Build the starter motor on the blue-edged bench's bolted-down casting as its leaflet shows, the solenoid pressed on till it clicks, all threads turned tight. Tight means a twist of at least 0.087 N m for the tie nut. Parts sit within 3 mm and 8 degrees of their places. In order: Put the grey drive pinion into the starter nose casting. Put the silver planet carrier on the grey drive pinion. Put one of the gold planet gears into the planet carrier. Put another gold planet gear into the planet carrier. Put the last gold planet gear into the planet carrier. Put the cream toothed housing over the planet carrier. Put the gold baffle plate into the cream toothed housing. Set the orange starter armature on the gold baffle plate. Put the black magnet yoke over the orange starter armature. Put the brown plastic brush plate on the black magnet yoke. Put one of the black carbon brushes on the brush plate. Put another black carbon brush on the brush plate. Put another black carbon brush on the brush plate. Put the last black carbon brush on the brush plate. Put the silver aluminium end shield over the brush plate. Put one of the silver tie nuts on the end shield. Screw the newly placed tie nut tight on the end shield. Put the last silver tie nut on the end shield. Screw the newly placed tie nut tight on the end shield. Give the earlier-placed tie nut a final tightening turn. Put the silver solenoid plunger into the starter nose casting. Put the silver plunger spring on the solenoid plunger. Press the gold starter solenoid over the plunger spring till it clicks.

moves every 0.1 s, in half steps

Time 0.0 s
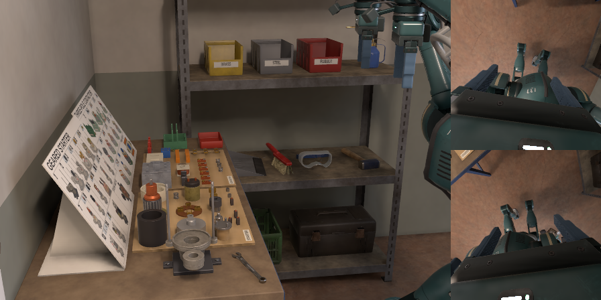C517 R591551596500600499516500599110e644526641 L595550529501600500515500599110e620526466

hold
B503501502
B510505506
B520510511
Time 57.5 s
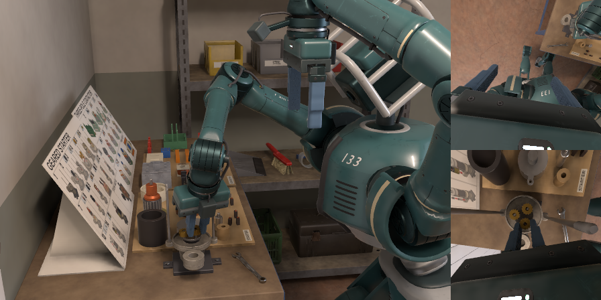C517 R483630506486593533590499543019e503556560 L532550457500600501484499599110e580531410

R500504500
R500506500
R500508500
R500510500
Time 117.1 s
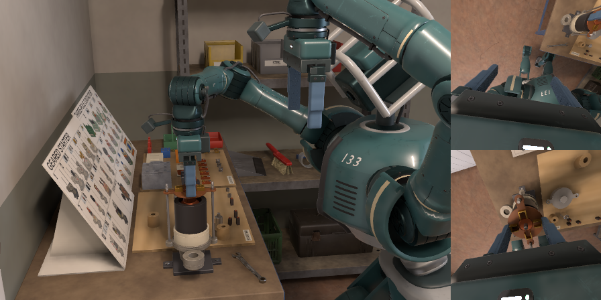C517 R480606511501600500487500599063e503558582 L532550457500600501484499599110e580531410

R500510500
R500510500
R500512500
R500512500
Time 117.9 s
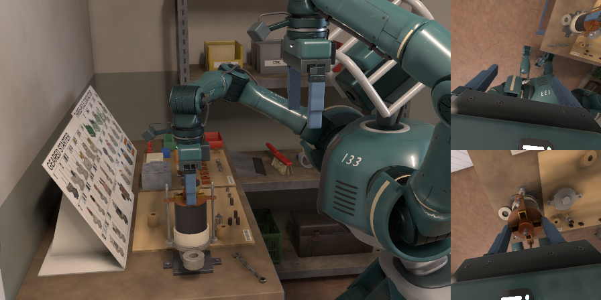C517 R480610511501600500487500599063e502560583 L532550457500600501484499599110e580531410

hold
hold
R500502500500500500510
R500502500500500500508
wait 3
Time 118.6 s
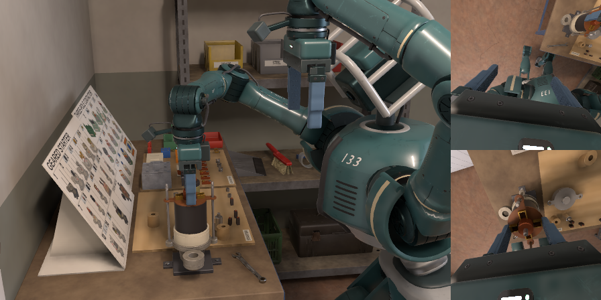C517 R480611511501600500487500599068e502560583 L532550457500600501484499599110e580531410

hold
hold
hold
R500490500
R500472500
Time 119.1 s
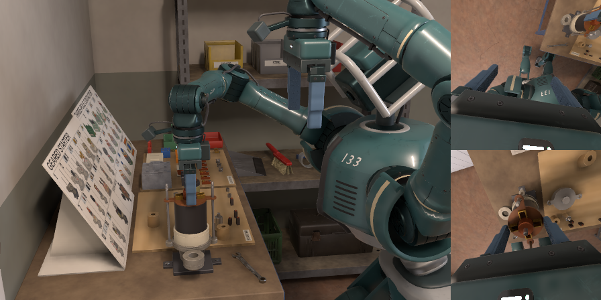C517 R480609511501600500487500599071e502560583 L532550457500600501484499599110e580531410

R504452504500508500500e514474500
R508438516500520500500e520466508
R516440532500530500500e524468526
R524462552500536500500e526480548
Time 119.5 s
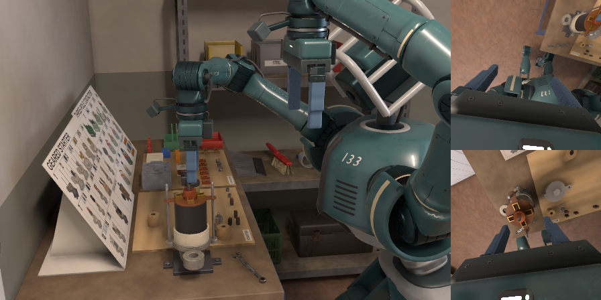C517 R482598515500600500503500600071e505554585 L532550457500600501484499599110e580531410

R529486564500538500500e529490562
R529506566500536500500e529500566
R531516564500536498500e527506564
R529520560500536498500e527508560
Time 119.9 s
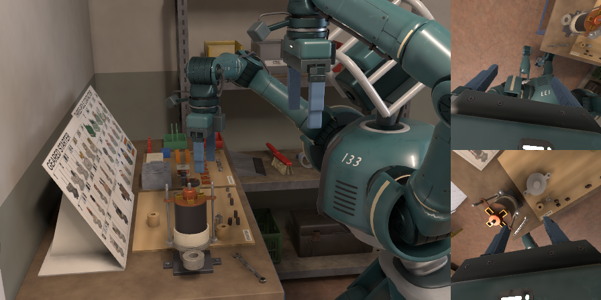C517 R488599529501600500530500595071e511553599 L532550457500600501484499599110e580531410

R527524558500536500500
R527526556500536500500
R527528556502536498500
R526528554502538498500
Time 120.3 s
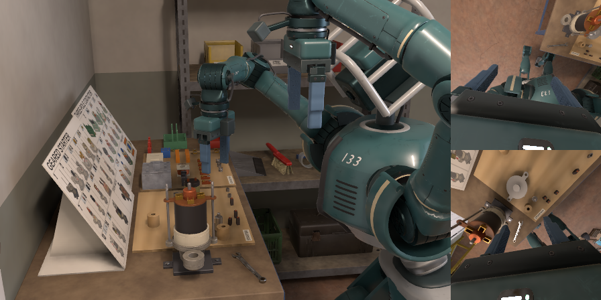C517 R494604541501600500555499584071e517556611 L532550457500600501484499599110e580531410

R526530554500538500500
R524530552500536500500
R522534552500536500500e536522546
R522538550500536500500
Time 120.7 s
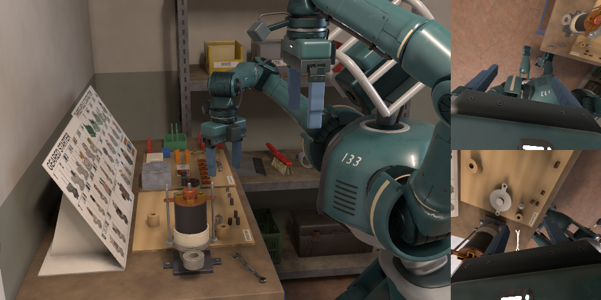C517 R499611553501600500575500566071e524562622 L532550457501600501484499599110e580531410

R522542548500536500500
R520546544500536498500
R518552540500536498500
R518556536502536500500
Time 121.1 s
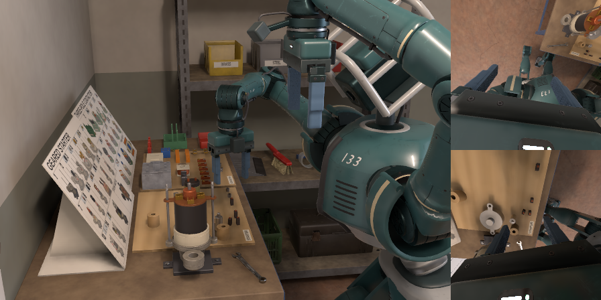C517 R503622562501600499590499543071e531569631 L532550457500600501484499599110e580531410

R516562532502536500500
R512566526500536500500
R508568520500532500500e516530516
R504562514500528500500e510520510
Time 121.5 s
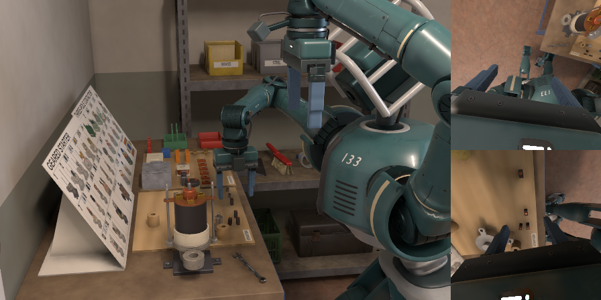C517 R505636567501600500598499520071e535577636 L532550457500600501484499599110e580531410

R502548506500520500500
R502534502500514500500
R500520500
hold
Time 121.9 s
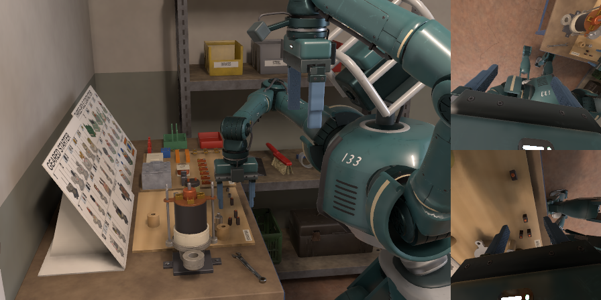C517 R505642567501600500599499511071e535580636 L532550457500600501484500599110e580531410

hold
hold
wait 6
R500514500500500500460
R500526500500500502460
